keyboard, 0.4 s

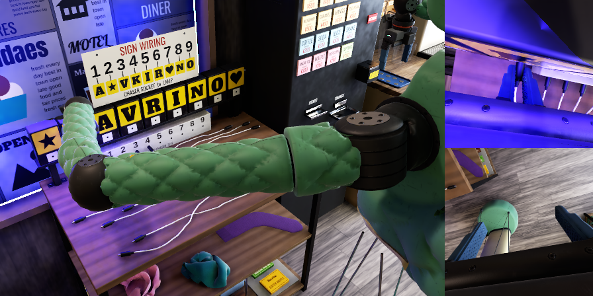R 594 562 1323, 0 100 0, 85 0 52, 110. L -513 786 1153, -25 90 35, 81 0 58, 12. Base. Camera 928, -1 57 82, 100 2 0

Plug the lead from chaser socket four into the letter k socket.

L> z18
